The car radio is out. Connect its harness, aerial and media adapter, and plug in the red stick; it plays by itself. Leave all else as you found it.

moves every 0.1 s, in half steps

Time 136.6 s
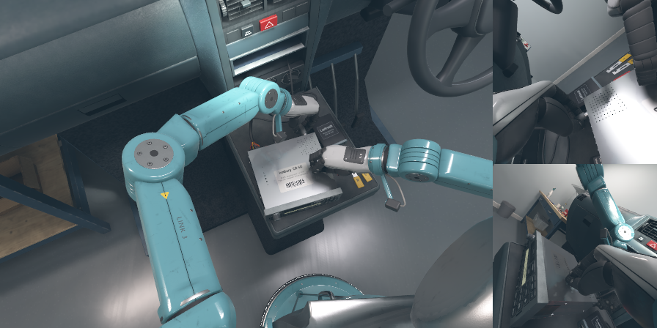C567 R529687324462592514413460529000t514548622i521551626m507550624e636657289 L523695356505600492411500454007t514465625i520443626m504442625e454622302

L498502505
L498502505
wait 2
L499504503
L501504502
L500506500
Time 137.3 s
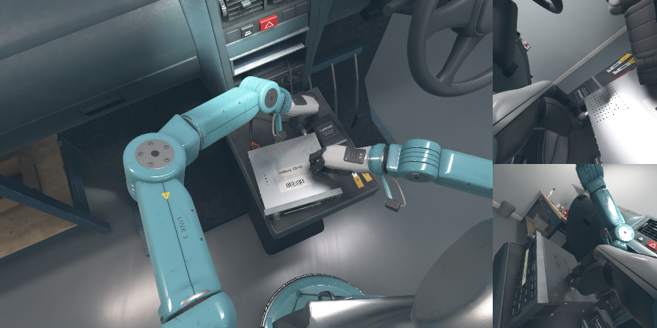C567 R529687324462592514413460529000t514548622i521551626m507550624e636657289 L523696356505600492411500454007t515465625i520443626m504443625e454623302

L500506500
L500504500
L502504499
L501504497
L500502496
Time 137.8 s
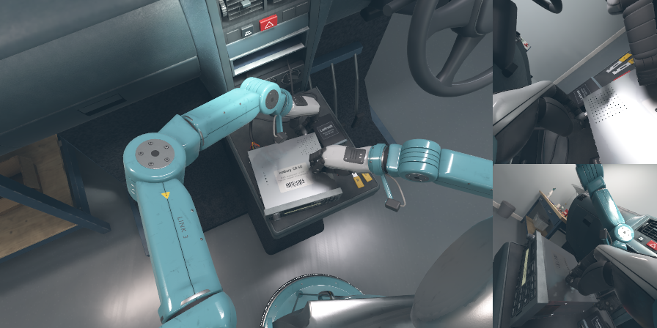C567 R529687324462592513413460529000t514548622i521551626m507550624e636657289 L523696356505600493411501454007t514465625i520443626m504443625e454623302

hold
hold
hold
L500504500
hold
L498504501
